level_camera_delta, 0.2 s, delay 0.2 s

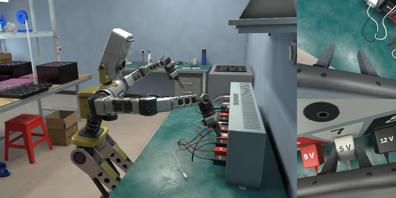R 352 535 1199, 45 88 -15, -31 0 -95, 39. L 221 397 1754, 55 83 2, 3 0 -100, 54. Base. Camera 605, -1 27 96, 100 3 0

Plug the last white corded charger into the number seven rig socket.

R504501498500500497490 L503501499500500500500 B500500500
